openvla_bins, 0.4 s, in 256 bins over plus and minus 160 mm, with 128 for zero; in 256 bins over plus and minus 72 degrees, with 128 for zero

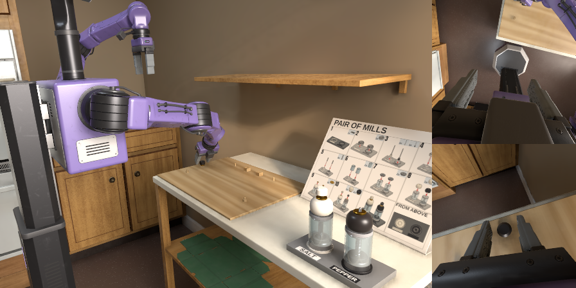R -65 74 1515, -26 59 77, 89 -15 42, 46. L -279 -286 1266, 5 97 24, 60 17 -78, 94. Base. Camera 475, -5 -97 -24

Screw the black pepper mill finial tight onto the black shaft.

128 130 128 128 128 128 125 128 128 128 128 128 128 255 128 128 128
